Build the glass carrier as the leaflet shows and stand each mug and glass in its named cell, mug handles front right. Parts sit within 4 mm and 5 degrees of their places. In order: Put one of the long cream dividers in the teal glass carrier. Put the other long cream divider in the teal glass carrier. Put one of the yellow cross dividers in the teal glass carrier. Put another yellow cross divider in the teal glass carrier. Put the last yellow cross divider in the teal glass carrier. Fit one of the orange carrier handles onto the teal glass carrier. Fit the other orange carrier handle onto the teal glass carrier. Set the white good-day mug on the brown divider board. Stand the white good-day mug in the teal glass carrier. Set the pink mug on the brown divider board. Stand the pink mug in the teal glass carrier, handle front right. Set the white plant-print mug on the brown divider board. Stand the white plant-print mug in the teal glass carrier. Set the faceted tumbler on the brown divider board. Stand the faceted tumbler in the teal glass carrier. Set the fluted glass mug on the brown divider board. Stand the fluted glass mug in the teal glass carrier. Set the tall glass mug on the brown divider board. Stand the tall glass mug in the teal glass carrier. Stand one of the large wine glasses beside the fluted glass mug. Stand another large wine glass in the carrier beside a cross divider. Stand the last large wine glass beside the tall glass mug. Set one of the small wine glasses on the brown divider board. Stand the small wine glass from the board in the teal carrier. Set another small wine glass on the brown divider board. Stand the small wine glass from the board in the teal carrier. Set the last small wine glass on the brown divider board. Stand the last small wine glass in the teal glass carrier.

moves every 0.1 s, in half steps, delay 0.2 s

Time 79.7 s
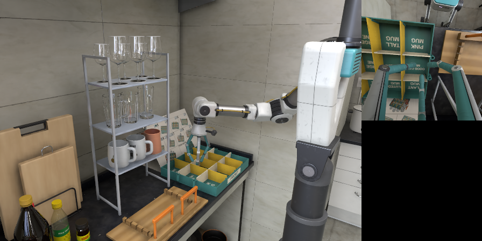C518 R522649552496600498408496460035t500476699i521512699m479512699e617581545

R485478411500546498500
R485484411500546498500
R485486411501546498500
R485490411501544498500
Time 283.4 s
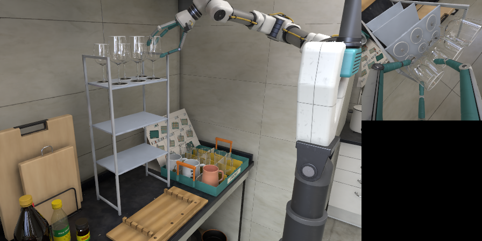C518 R475511547425564516437423514072t500461700i537521699m460522699e611489567

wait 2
R506488490
R513482485
R522478472
R533484464
R541486455e525488502
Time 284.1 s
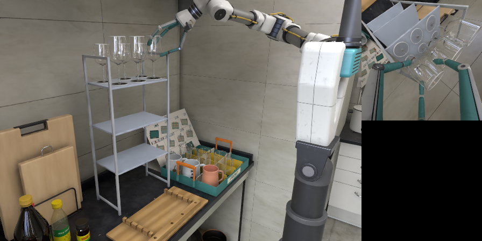C518 R476510546425564516437423514071t500462699i537521700m460522699e612488567

R548488450e527488502
R560488439e533486502
R572490430i485494497e538490503
R579488424e542486503
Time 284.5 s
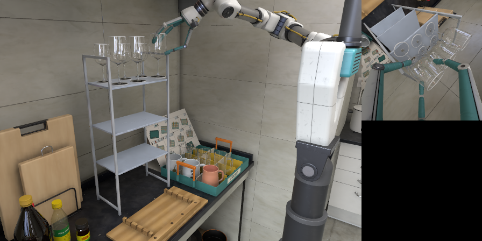C518 R485508537425564516438423514071t500462699i537520700m460522699e616486567

R582492427
R577514459500506498500
R566540499499514496500
R549564544499522494500
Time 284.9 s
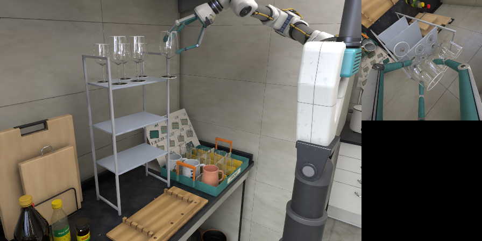C518 R497506526425564517438423514070t500462699i537521699m460522699e622484568

R533578572497524495500
R525584589497526497500e549552517
R524586593497526497500
R524586593499526496500
